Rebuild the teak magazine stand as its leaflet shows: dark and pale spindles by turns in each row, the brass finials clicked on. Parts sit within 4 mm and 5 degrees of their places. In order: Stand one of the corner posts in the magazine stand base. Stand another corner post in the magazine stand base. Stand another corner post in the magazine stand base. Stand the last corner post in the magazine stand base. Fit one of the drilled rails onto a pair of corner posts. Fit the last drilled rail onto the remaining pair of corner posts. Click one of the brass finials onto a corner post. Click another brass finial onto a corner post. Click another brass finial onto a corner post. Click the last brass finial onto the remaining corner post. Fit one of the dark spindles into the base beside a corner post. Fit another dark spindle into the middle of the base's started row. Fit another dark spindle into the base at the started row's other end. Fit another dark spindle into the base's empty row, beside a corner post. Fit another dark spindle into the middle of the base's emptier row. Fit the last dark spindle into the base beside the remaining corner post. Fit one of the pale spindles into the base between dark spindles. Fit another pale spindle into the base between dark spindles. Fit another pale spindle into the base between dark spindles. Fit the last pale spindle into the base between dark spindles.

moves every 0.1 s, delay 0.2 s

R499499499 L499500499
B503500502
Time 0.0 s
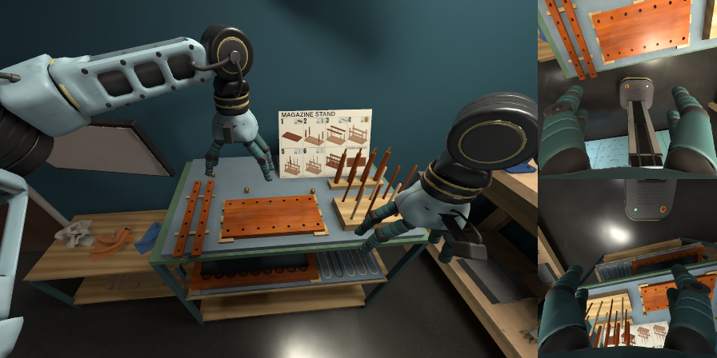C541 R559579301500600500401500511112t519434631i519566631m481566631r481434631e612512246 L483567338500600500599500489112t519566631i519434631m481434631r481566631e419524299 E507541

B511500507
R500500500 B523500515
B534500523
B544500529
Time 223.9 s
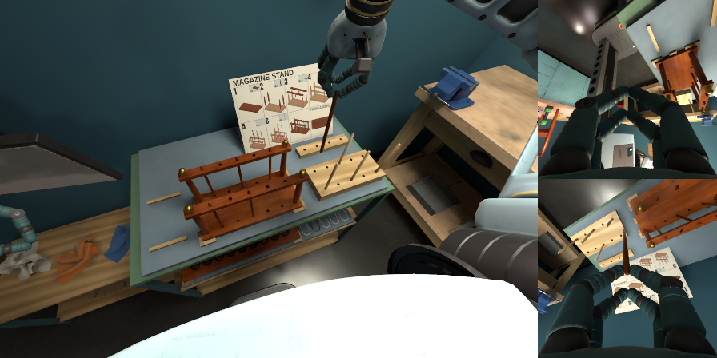C556 R529557346501597525400500502004t519489631i519510632m481507630r481495630e597528307 L388591276560579486522500598000t519508630i519495630m481493630r481506630e376547209 E484557

R456508470499491501500e475491513
R467517477499495501500
R480523485
R491522491
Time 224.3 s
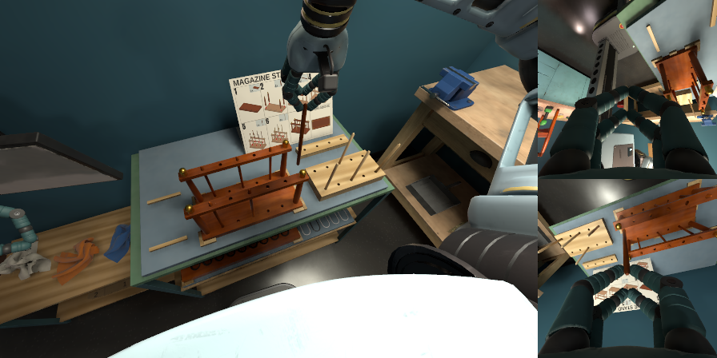C556 R514558335498597525400500490004t519489631i519510632m481507630r481495630e589524311 L388591276560579487522500598000t519508630i519495630m481493630r481506630e376547209 E484557

R498516496500499501500
R500510498
R501505499
hold
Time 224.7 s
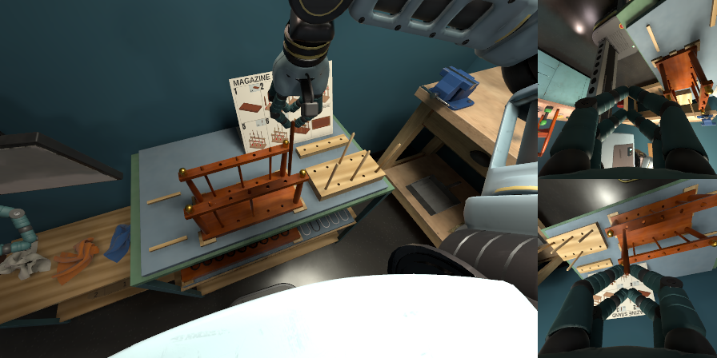C556 R511565333497597524401500489004t519489631i519510632m481507630r481495630e587526313 L388591276560579487522500598000t519508630i519495630m481493630r481506630e376547209 E484557

hold
hold
Lr500496499
hold
hold
R503500499
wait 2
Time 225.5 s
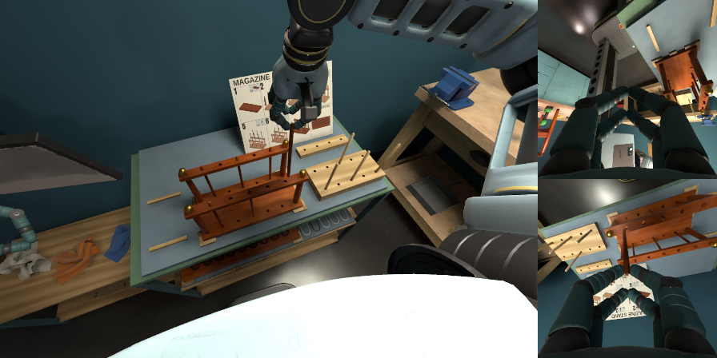C556 R511565333497597524401500489004t519489631i519510632m481507630r481495630e588526313 L388591276560579487522500598000t519508630i519495630m481493630r481506630e376547209 E484557

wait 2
R498503499
R496508499
R495512498
R496514498
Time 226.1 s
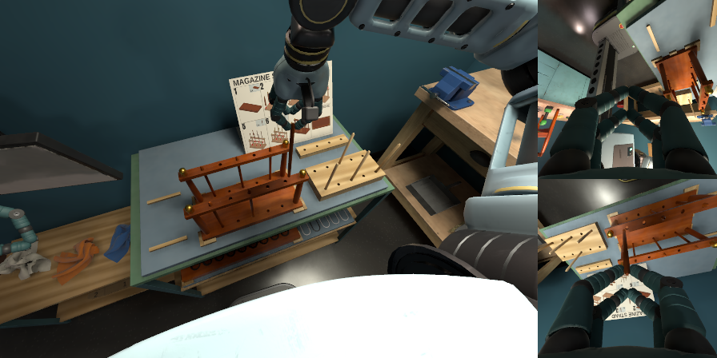C556 R511566333497597524401500489004t519489631i519510632m481507630r481495630e587526313 L388591276560579487522500598000t519508630i519495630m481493630r481506631e376547209 E484557

R499514499
R501515499500500501500
R505519499500500502500
R507526499500500504500
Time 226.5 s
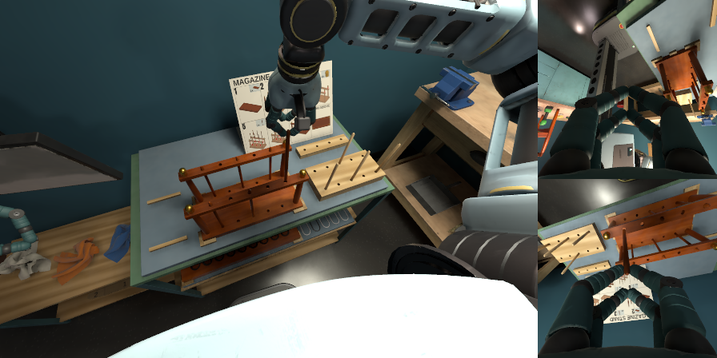C556 R509571333497597524401500489004t519489631i519510632m481507630r481495630e587528314 L388591276560579487522500598000t519508630i519495630m481493630r481506631e376547209 E484557

R508534500499500504500e514516497
R507541500e511516498
R504548500500500502500e505518501 Lr500497498
R502553499e501519503
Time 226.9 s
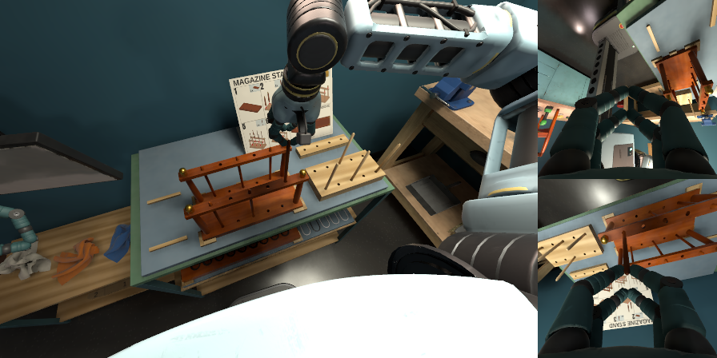C556 R511580333494597524401496489004t519489631i519510632m481507630r481495630e591533313 L388591276560579487522500598000t519508630i519495630m481493630r481506631e376547209 E484557

R501552498
R501547498
R502536499
R502525499
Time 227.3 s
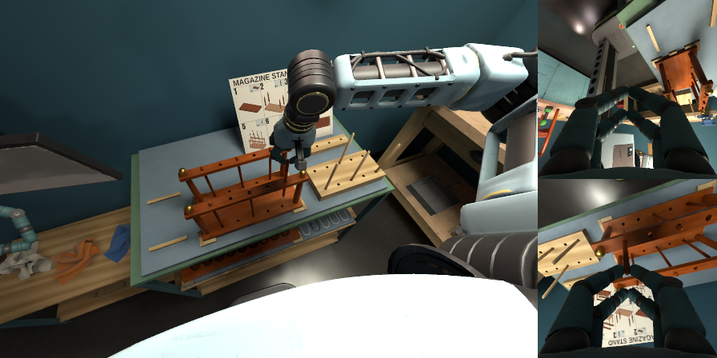C556 R511598333493597524401495489004t519490631i519510632m481507630r481495630e591540314 L388591276560579487522500598000t519508630i519495630m481493630r481506630e376547209 E484557

R501515499
R501508499
hold
R501501499
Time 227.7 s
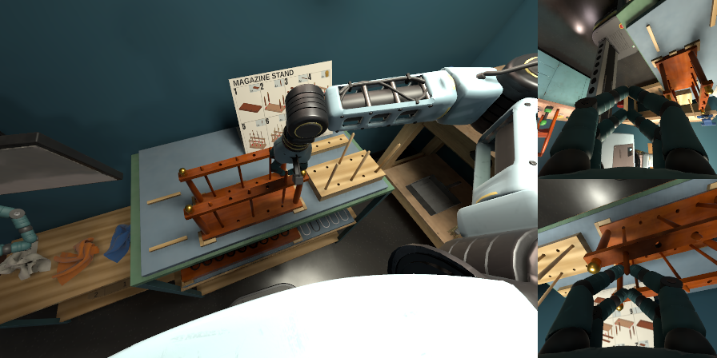C556 R511607333493597524401495489004t519490631i519510632m481507630r481495630e591543315 L388591276560579487522500598000t519508630i519495630m481493630r481506630e376547209 E484557

hold
hold
R501503499
R501506499 Li500504499
R502509499
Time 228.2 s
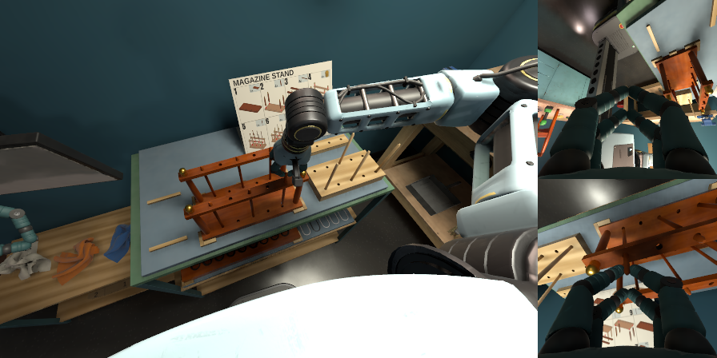C556 R511608333493597524401495489004t519490631i519510632m481507630r481495630e591543315 L388591276560579487522500598000t519508630i519495630m481493630r481506630e376547209 E484557

R502510499
R502510499
R501509499
R501507499
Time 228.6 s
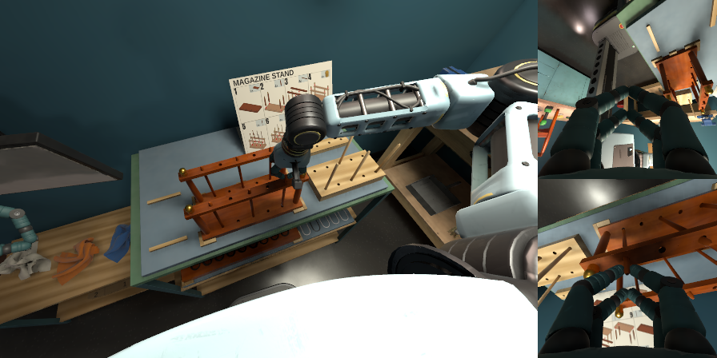C556 R511611333493597524401495489004t519490631i519510632m481507630r481495630e591544315 L388591276560579487522500598000t519508630i519495631m481493630r481506630e376547209 E484557

R501505499
hold
Rt500505498i500491496m500494497r500506497
Rt500502499i500497499m500498499r500502499
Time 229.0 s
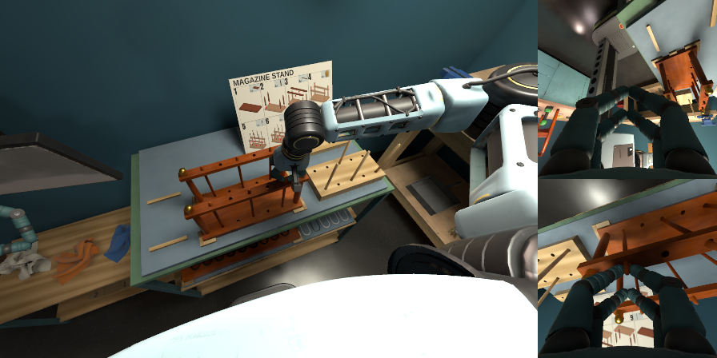C556 R511614333493597524401495489004t519490631i519510632m481507630r481495630e590545315 L388591276560579487522500598000t519508630i519495631m481493630r481506630e376547209 E484557

Rt500499500i500501500m500501500r500499500
Rt500497500i500503500m500503500r500497500 Li500503498
Rt500495500i500505500m500505500r500495500
Rt500493500i500508499m500508500r500491500
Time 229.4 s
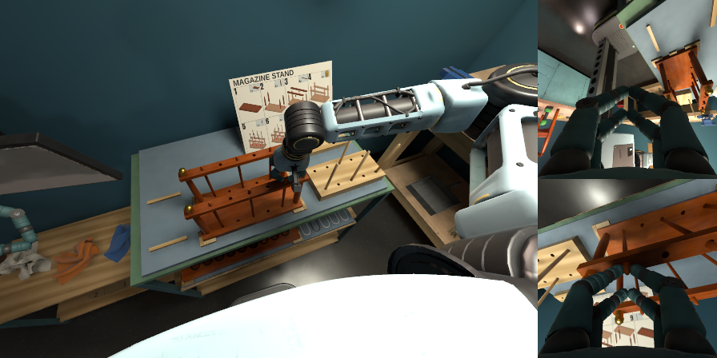C556 R511614333493597524401495489006t519488631i519511632m481508630r481494631e590545315 L388591276560579487522500598000t519508630i519495631m481493630r481506630e376547209 E484557

Rt500496500i500505499r500491500
Rm500505501
Rm500503501
Rt500501500 Lr500496499
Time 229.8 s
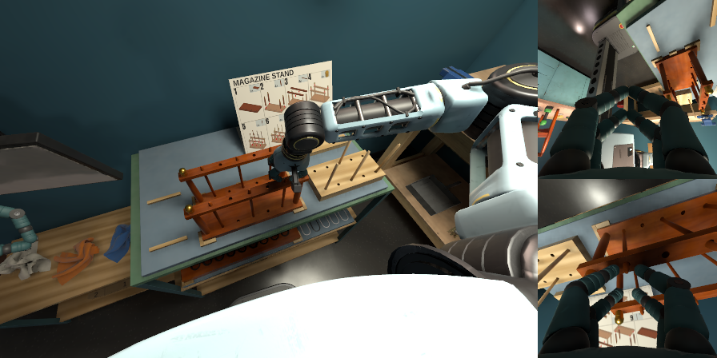C556 R511614333493597524401495489019t519482631i519517631m481515630r481485631e590545315 L388591276560579487522500598000t519508630i519495630m481493630r481506630e376547209 E484557

hold
hold
R501491499
R502482500
R509470502500501500500e507488494
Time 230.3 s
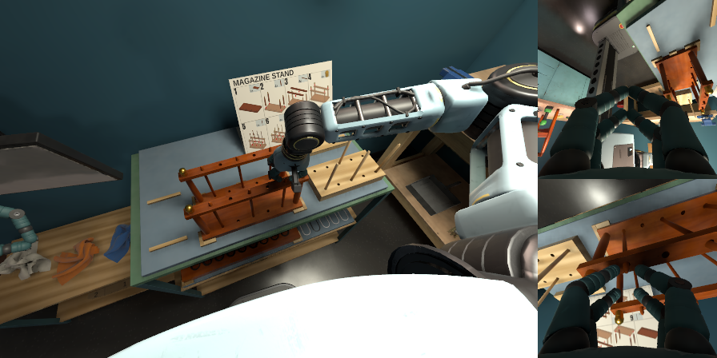C556 R511613333493597524401495489018t519483631i519517631m481517631r481483631e590545315 L388591276560579487522500598000t519508630i519495630m481493630r481506630e376547209 E484557

R519466506500504500500e517486488
R534471510500510499500
R546481514501516498500
R552490516501520498500
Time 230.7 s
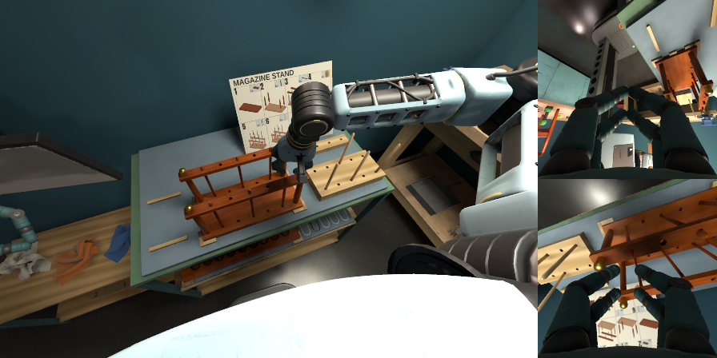C556 R516603335493597524400495494018t519483631i519517631m481517631r481483631e596541312 L388591276560579487522500598000t519508630i519495630m481493630r481506630e376547209 E484557

R552494516501523497500
R552496516501524497500
R551497516501524497500
R552504515501521497500
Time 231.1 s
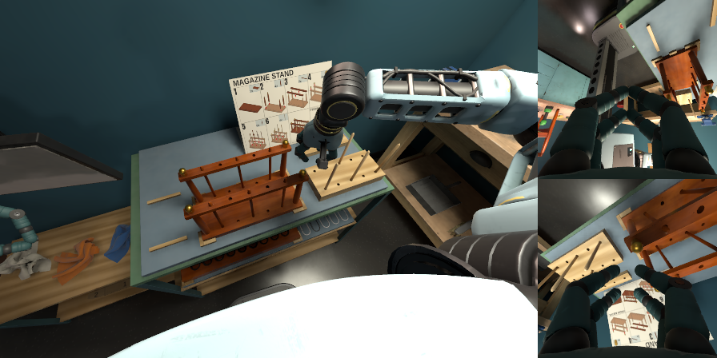C556 R533600341502597526402497518018t519483631i519517631m481517631r481483631e605543304 L388591276560579487522500598000t519508630i519495630m481493630r481506630e376547209 E484557

R550514515501517497500
R539529511501511498500
R525540507
R513538503
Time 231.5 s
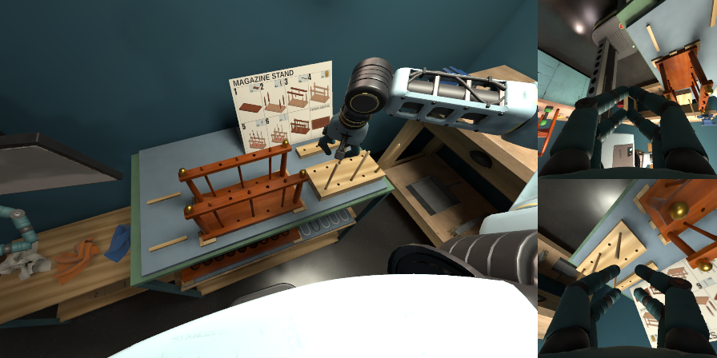C556 R550604347510596525408499539018t519483631i519517631m481517631r481483631e612546296 L388591276560579487522500598000t519508630i519495630m481493630r481506630e376547210 E484557

R505530501
R502518499
R500510499500500500500
R501505498
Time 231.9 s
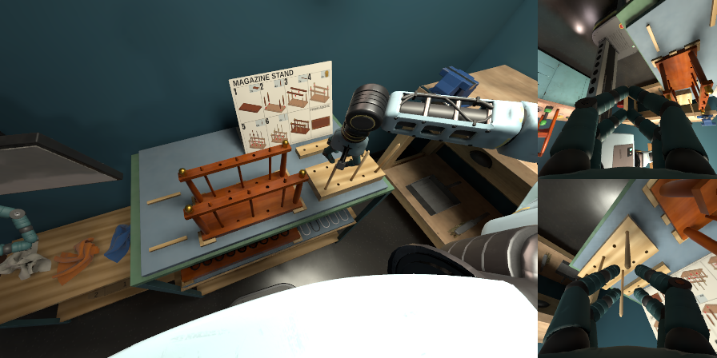C556 R553615348511596526408499540018t519483631i519517631m481517631r481483631e612548296 L388591276560579487522500598000t519508630i519495630m481493630r481506630e376547209 E484557

hold
hold
Lm500503499
Lr500497499
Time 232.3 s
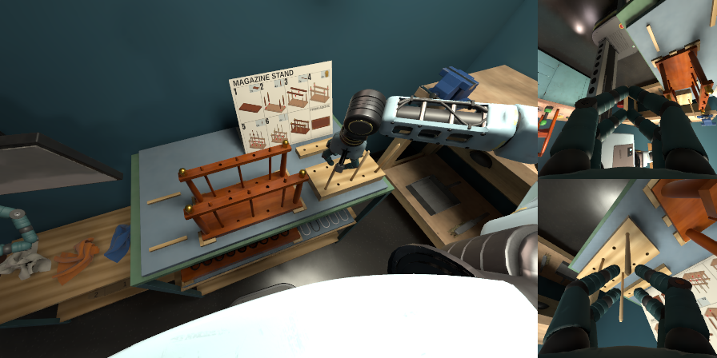C556 R553616347511596525408500540018t519483631i519517631m481517631r481483631e612549296 L388591276560579487522500598000t519508630i519495630m481493631r481506631e376547209 E484557

hold
Lm500503498
R500499499e498496502 Lr500497498e499500501
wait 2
R500500499 Lm500503499
Lr500497499
hold
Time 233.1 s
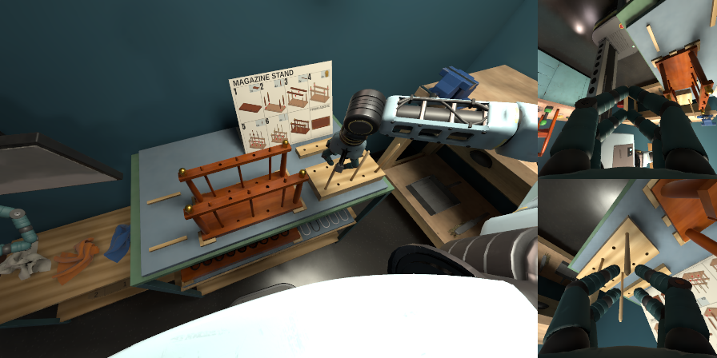C556 R552616347511596525408500540018t519483631i519517631m481517631r481483631e612548296 L388591276560579487522500598000t519508630i519495630m481493630r481506630e376547209 E484557

hold
Rt500505500i500495500m500495500r500504500
hold
Rt500505500m500495500 Li500504499
Rt500505500i500495500m500495500r500504501
Rt500505500i500495500m500495500r500504500
Rt500505500m500495500r500504500
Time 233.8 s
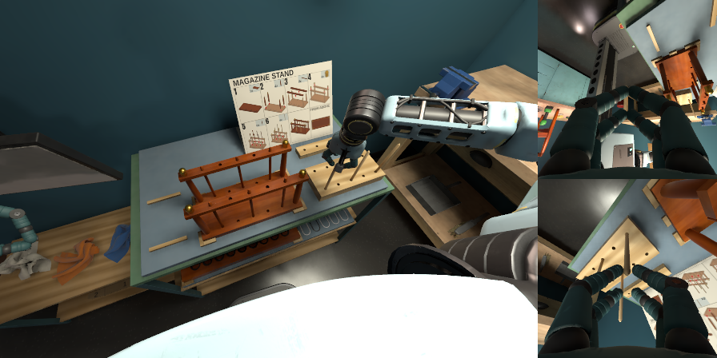C556 R552616347511596525408500540008t519488631i519513631m481512631r481487631e612548296 L388591276560579487522500598000t519508630i519495630m481493630r481506630e376547209 E484557

Rt500499500i500501500m500495500r500505500
Rm500495500r500505500 Lr500496499
Ri500500499 Lm500504499
R501499500t500503499i500496499m500498499r500501499
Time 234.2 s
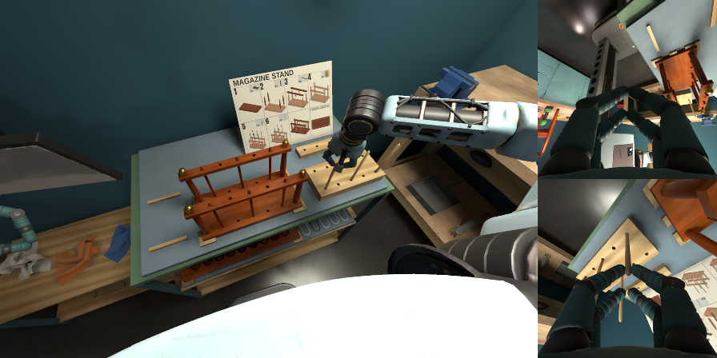C556 R552616347511596525408500540008t519489631i519513632m481506632r481492631e612548296 L388591276560579487522500598000t519508630i519495631m481493630r481506630e376547209 E484557

Rt500507498i500491497m500493496r500506497
Rt500509497i500488496m500490495r500509495
Rt500507497
hold
Li500503498
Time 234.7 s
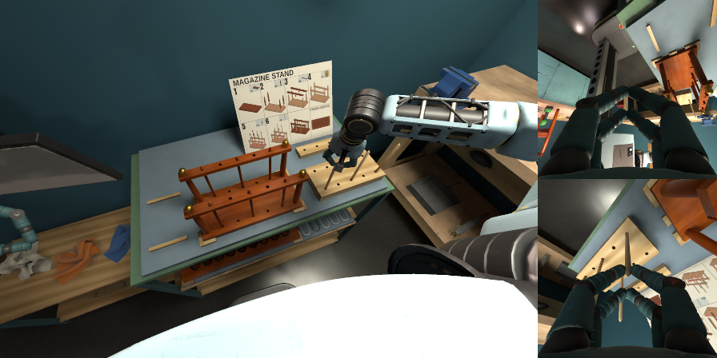C556 R552616348511596525408500540004t519491631i519511631m481505631r481493630e612547296 L388591276560579487522500598000t519508630i519495631m481493631r481506631e376547209 E484557

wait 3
R500494499
R500486498
R500471498
R499458498
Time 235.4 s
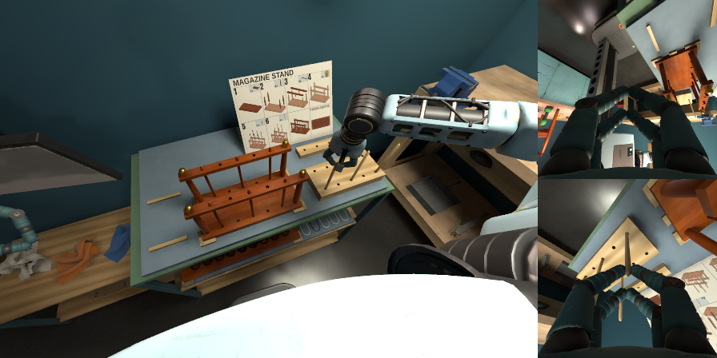C556 R552614348511596525409500540004t519491631i519511631m481505631r481493630e612547296 L388591276560579487522500598000t519508630i519495630m481493631r481506631e376547209 E484557

R494446499
R487441498 Lm500503498r500497498
R476441499500499500500
R465446499500498500500e477476525
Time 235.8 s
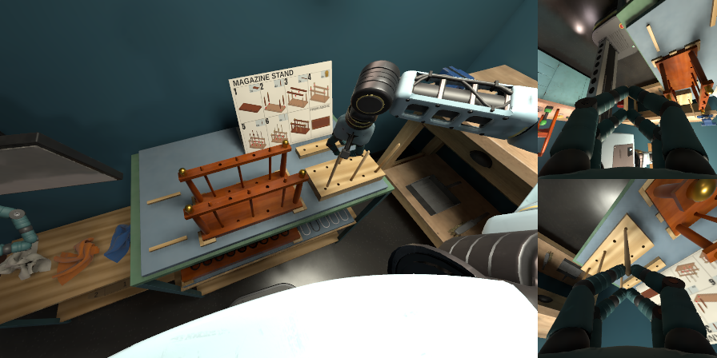C556 R550598347510596526409499540004t519491631i519511631m481505631r481493630e612544296 L388591276560579487522500598000t519508630i519495630m481493631r481506631e376547210 E484557

R454455500500497500500
R447464500499496500500
R442471500499495500500
R440475499500494501500
